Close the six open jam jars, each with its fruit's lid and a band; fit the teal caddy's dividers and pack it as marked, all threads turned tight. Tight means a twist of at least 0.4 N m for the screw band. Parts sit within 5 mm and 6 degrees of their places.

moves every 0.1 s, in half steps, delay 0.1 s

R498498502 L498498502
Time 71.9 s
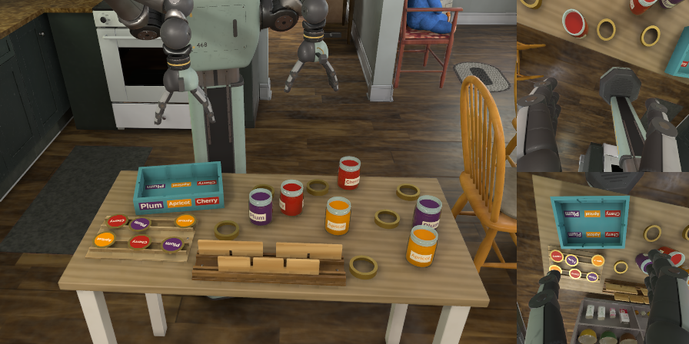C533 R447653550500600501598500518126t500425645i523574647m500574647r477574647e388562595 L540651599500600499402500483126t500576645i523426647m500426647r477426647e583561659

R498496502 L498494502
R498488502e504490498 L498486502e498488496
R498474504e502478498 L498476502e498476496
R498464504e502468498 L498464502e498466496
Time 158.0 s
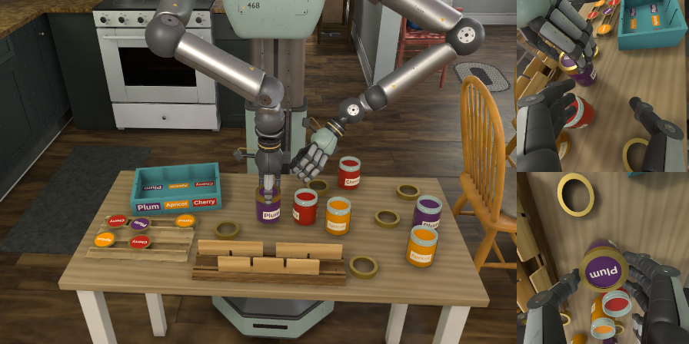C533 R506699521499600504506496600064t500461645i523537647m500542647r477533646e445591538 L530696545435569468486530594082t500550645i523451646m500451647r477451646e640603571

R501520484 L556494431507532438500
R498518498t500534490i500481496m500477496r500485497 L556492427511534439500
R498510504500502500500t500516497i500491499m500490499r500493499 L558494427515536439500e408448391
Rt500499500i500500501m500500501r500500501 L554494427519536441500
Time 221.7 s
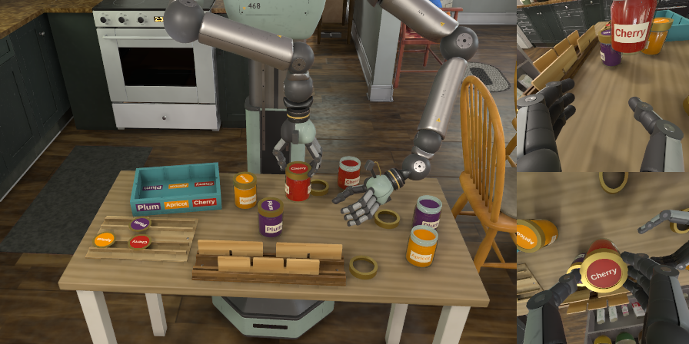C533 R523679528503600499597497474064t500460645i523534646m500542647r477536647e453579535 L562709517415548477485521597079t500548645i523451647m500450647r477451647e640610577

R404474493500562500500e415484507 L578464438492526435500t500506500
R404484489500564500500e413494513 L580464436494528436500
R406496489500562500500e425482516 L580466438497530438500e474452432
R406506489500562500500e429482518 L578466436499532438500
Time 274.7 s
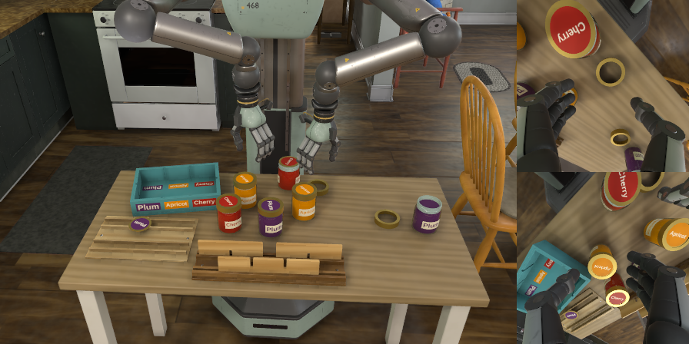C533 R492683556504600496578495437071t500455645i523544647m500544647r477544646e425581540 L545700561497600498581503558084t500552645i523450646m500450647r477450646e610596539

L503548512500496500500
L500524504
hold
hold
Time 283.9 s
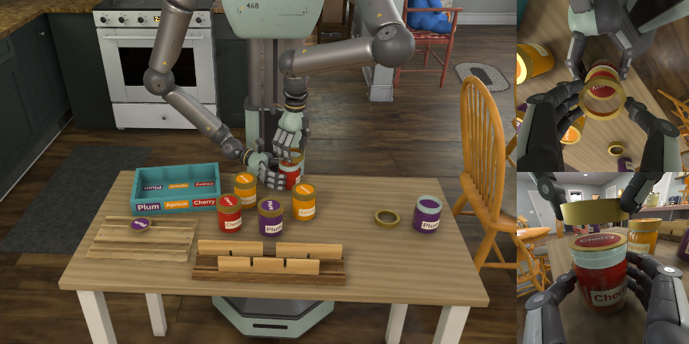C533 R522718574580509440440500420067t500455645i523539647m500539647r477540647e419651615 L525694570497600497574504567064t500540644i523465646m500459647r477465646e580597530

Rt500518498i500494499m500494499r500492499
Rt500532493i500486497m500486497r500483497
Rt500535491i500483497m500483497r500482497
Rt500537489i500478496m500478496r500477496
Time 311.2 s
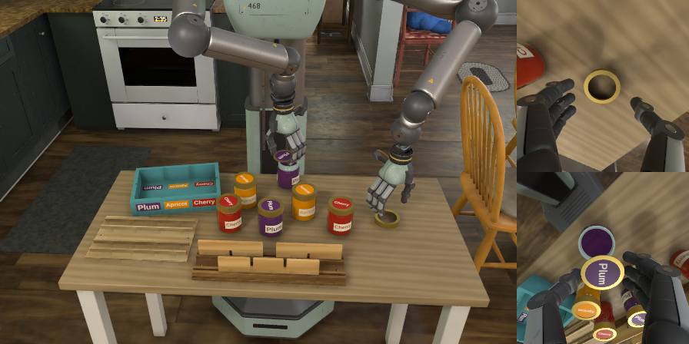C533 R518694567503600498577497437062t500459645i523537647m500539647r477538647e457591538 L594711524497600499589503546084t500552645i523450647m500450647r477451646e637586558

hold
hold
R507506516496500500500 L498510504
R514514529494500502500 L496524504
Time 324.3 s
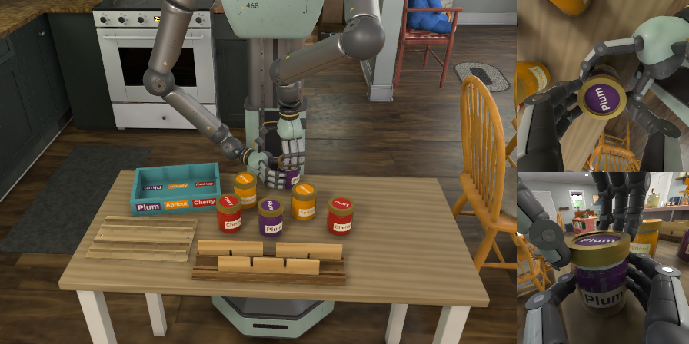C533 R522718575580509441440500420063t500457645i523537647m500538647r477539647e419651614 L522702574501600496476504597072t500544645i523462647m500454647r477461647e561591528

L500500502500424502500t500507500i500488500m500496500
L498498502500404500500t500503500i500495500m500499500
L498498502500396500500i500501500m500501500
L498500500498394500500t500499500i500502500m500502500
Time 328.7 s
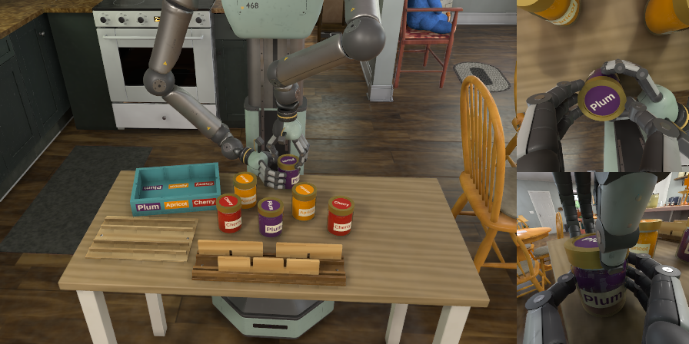C533 R522718575579509440440500420063t500457645i523537646m500537646r477538646e419651614 L521703573503600499407503537064t500540645i523465646m500458647r477465646e562592528

hold
hold
L504500500500506498500
hold
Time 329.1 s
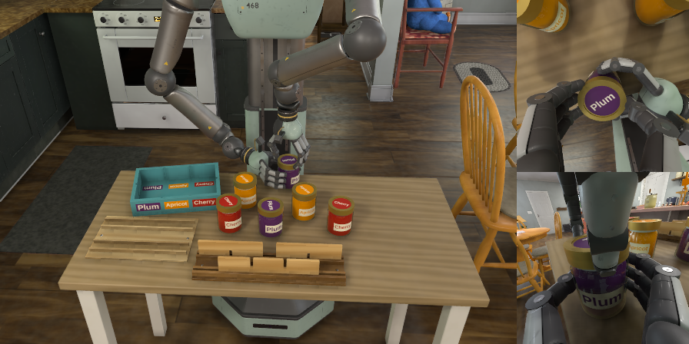C533 R522718575579509439439500421062t500457645i523536646m500537646r477537646e420651615 L521703573503600499411503545064t500540645i523466646m500458647r477465646e562592528

hold
Rt500529494i500485498m500485498r500485498 L504500500498498500500t500471492i500513497m500519497r500515497
Rt500510499i500495499m500495499r500495499 L506500500498492500500t500490499i500505500m500507500r500505500
Rt500499500i500501500m500500501r500500501 Lt500501500i500499500m500499500r500499500
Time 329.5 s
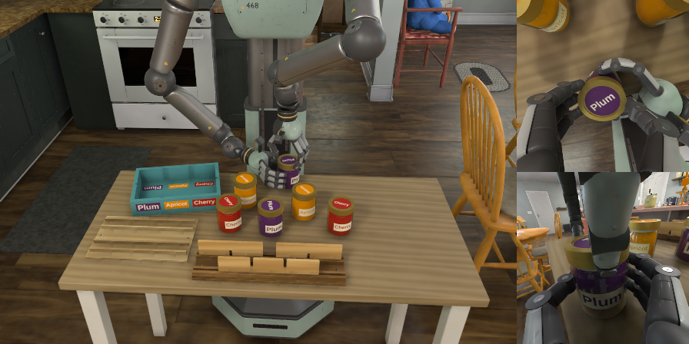C533 R522718575579509439439500421063t500457645i523537646m500537646r477538646e420651615 L521703573503600499410503543064t500540644i523466646m500458647r477465646e562592528

Rm500501500r500501500 L504500500500500498500
Ri500501500 Li500499500m500499500r500499500
Rt500501500i500501500m500501500r500501500 Lt500499500i500498500m500499500r500499500
Rt500499500i500503500m500503500r500503500 Lt500501500i500496500m500497500r500497500
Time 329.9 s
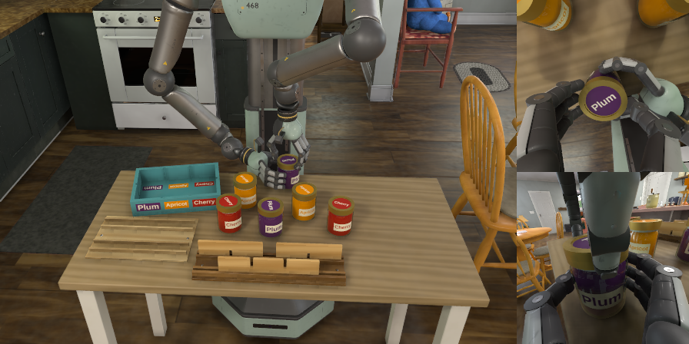C533 R522718575580509440440500420067t500454645i523538646m500539647r477539647e419651614 L521703573503600499410503543069t500543645i523465647m500457647r477464647e562592528

Rt500494500i500508500m500508500r500508500 Lt500505500i500491500m500493500r500491500
Rt500490500i500512500m500511500r500511500 Lt500508500i500488500m500492500r500489500
Rt500488500i500513500m500512500r500512500 Lt500508500i500491500
Rt500494500 Lt500504500m500498500
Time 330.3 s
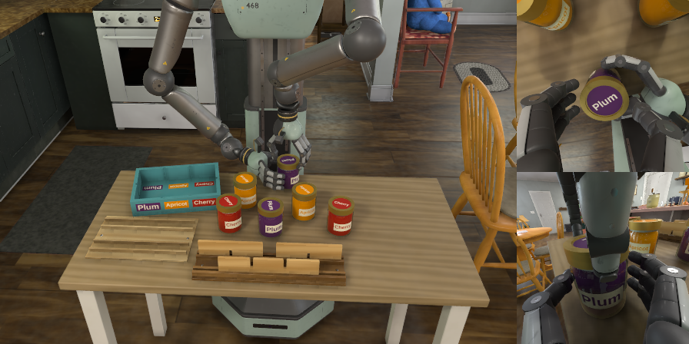C533 R522718575580509441440500420082t500448645i523547647m500547647r477548647e419650614 L522703573504600499410504543081t500549645i523455647m500450647r477455647e562592528

Rt500498500 L500498502t500500501m500501500
Rt500501500 Lt500498500m500502500
R496498506 L500496502m500503500
R483498515e490496499 L502488502t500499500m500502500
R468494526 L502476502
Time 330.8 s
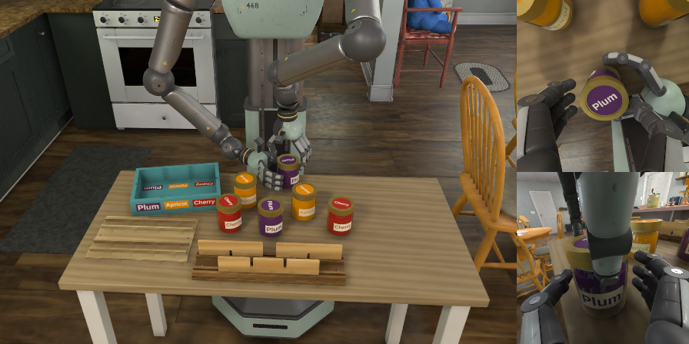C533 R521717575580509441441500420090t500445645i523553646m500553647r477553647e419650614 L522703573504600499410504542081t500550645i523452647m500451647r477452647e562592528

R456486534 L502462502
R456468534 L500458502502500502500
R467436516500500504500 L500466502502500506500
R474414495501500512500e420446466 L502478502502500506500
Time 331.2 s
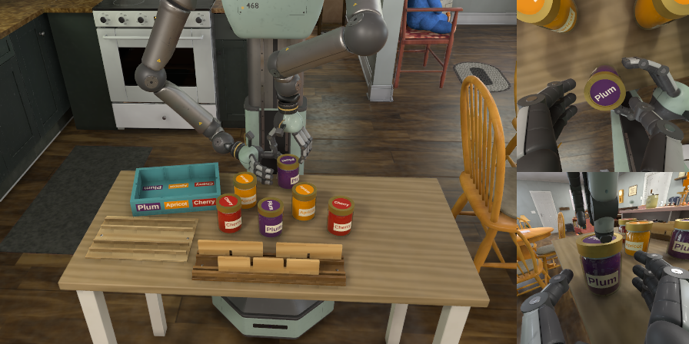C533 R513714581580509441441500420091t500445645i523554646m500553647r477554647e411647616 L522695573503600499410503543080t500550645i523452647m500452647r477452647e563587527

R461410480503498526500e406424455
R442420469506496538500e396400458
R424442460507492548500e402386467
R414464455509488557500e413382475
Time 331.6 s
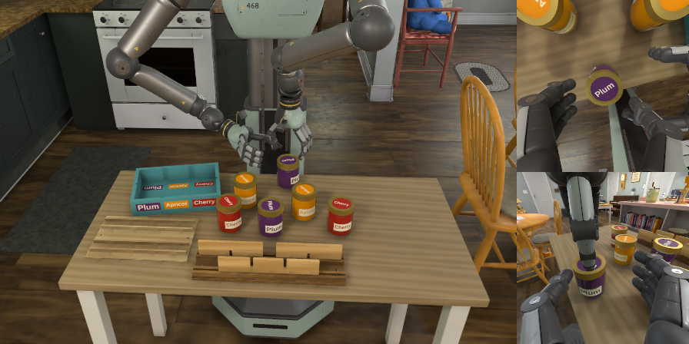C533 R503697577577526442442491419091t500445645i523554646m500553647r477554647e391630608 L522693573500600500409500543080t500550645i523452647m500452647r477452647e566585526

R410482453511486559500e429384482
R412492453511484557500e447394487
R413496449513480557500
R411498449515478557500
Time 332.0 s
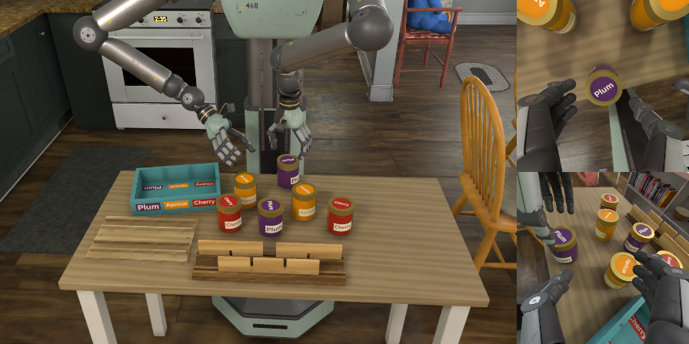C533 R483693567564561453458476412091t500445645i523554646m500553647r477554647e375606605 L521693573500600500410500543080t500550645i523452647m500452647r477452647e566585526

R411498451517478557500
R411500451519476555500
R409502447521474553500
R409502445525472553500e530468399
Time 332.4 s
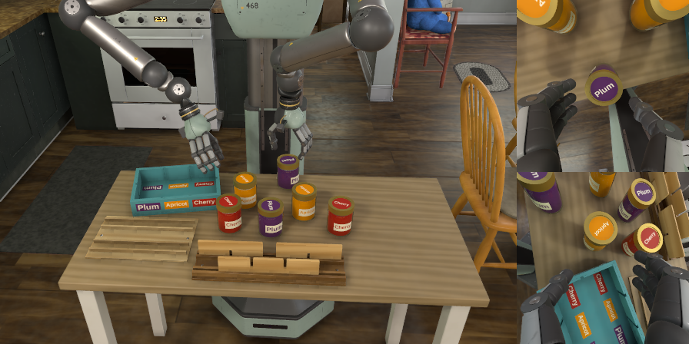C533 R462693556540587471485475404091t500445645i523554646m500553647r477554647e371591599 L522693573500600500409500542080t500550645i523452647m500452647r477452647e566585526

R411502445527472552500e542470388
R419502449528476546500
R442500465522482533500
R467498480515488521500
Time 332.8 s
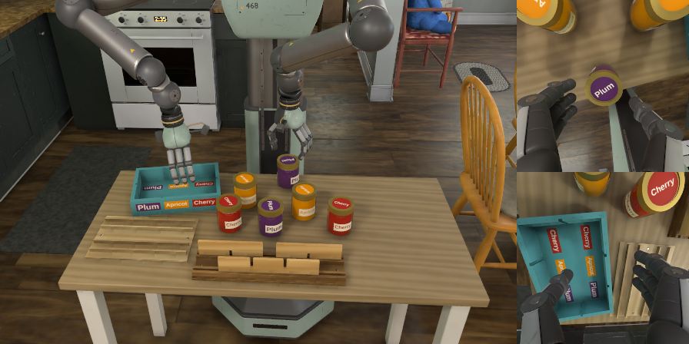C533 R442694545509599493511492401091t500445645i523554646m500553647r477554647e378585580 L522693573500600500409500543080t500550645i523452647m500452647r477452647e566585526

R486500495507494510500
R500500502
hold
hold
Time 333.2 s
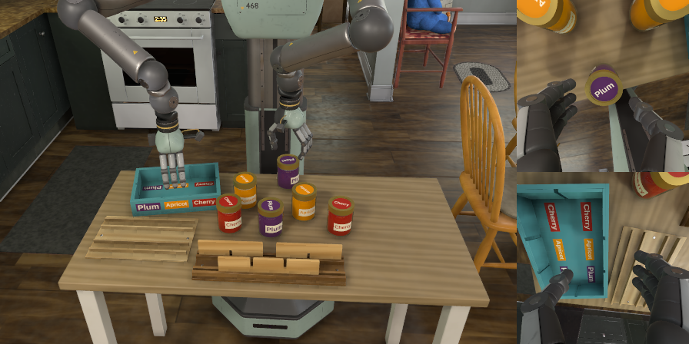C533 R436694543500600500517500402091t500445645i523554646m500553647r477554647e381584574 L522693573500600500409500543080t500550645i523452647m500452647r477452647e565585526

hold
hold
R504500502 L504500500
R506500502
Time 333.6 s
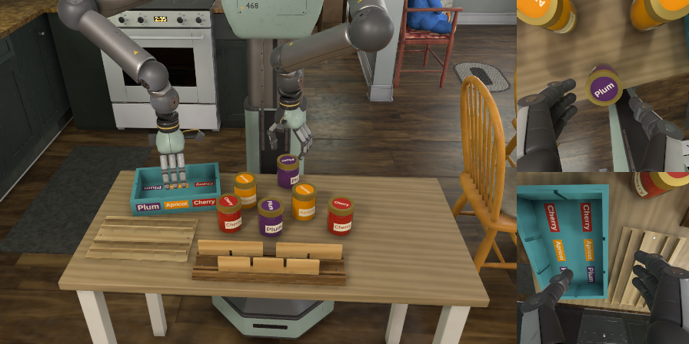C533 R437694543500600500517500402091t500445645i523554646m500553647r477554647e381584573 L522693573500600500409500543080t500550645i523452647m500452647r477452647e565585526

hold
hold
hold
B500495496
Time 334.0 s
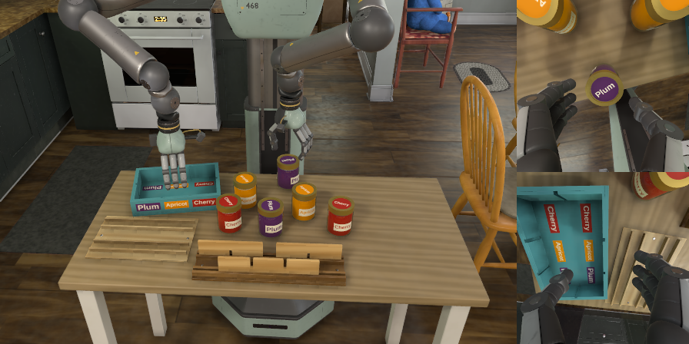C533 R437694543500600500517500401091t500445645i523554646m500553647r477554647e382584573 L522693573500600500410500543080t500550645i523452647m500452647r477452647e566585526

B499485487
B497472476
B495460466
B494452458
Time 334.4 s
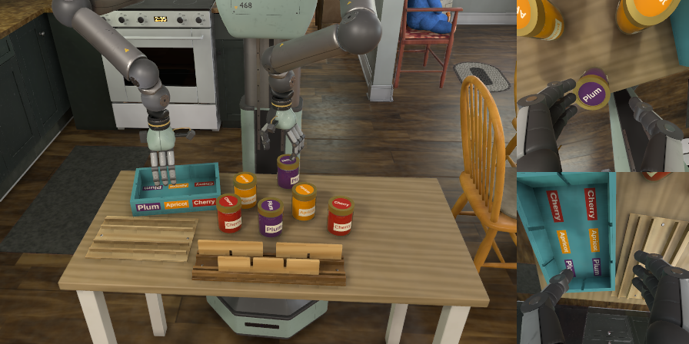C533 R426694548499600500512501401091t500445645i523554646m500553647r477554647e374584579 L512693574499600500412499547080t500550645i523452647m500452647r477452647e556585526

B494447453
B493445453
B493448455
B494454459
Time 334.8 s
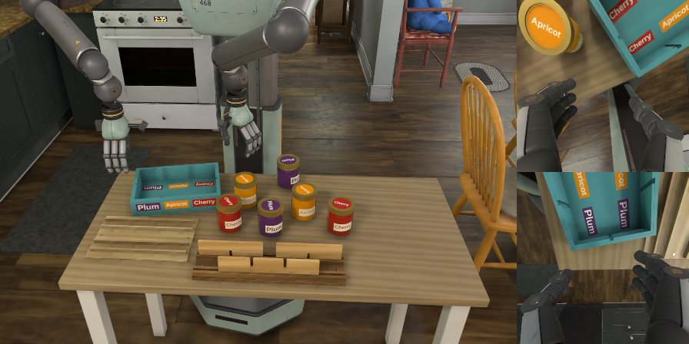C533 R390694567501600500498500400091t500445645i523554646m500553647r477554647e345584604 L478693581501600500419501559080t500550645i523452647m500452647r477452647e518586526

B496462466
B497474476
B499487488
hold
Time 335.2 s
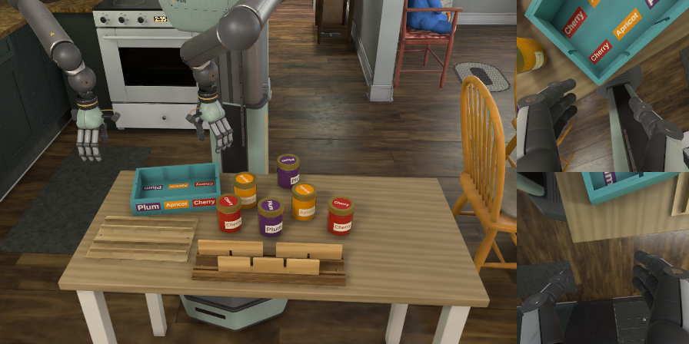C533 R369694582501600500489500401091t500445645i523554646m500553647r477554647e326584625 L459693588501600500425501566080t500550645i523452647m500452647r477452647e491585530

hold
hold
hold
hold
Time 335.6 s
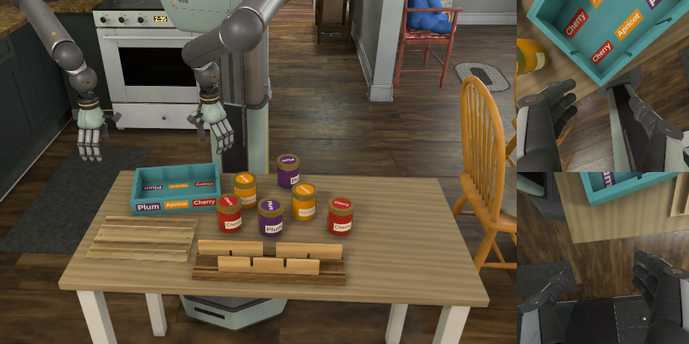C533 R371694580500600500489500401091t500445645i523554646m500553647r477554647e326584626 L461693586500600500425500566080t500550645i523452647m500452647r477452647e490585530

hold
hold
hold
hold
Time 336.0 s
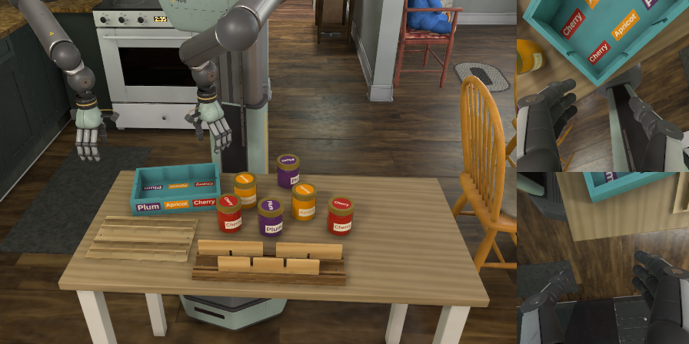C533 R370694582500600500489500401091t500445645i523554646m500553647r477554647e325584626 L459693587500600500425500566080t500550645i523452647m500452647r477452647e489585530

L504500498500498500500
L507498486500492500500t500497500i500504500m500503500r500504500
L514498469500482500500t500493500i500507500m500507500r500507500
L525498439502466500500t500490500i500510500m500510500r500510500
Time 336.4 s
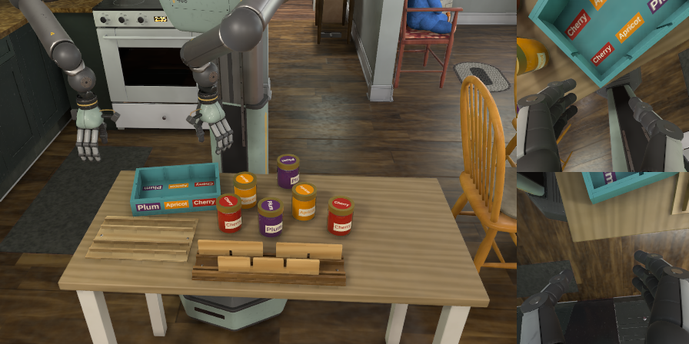C533 R370694581500600500489500401091t500445645i523554646m500553647r477554647e325584626 L461693585500600500422500563078t500549645i523454647m500453647r477454647e491585529

L535498414502452500500t500490500i500511500m500511500r500511500
L540498400502446500500t500492500i500512500m500512500r500512500
L540498400502444500500t500492500i500512500m500512500r500512500
L538498400502444498500t500490500i500512500m500512500r500512500
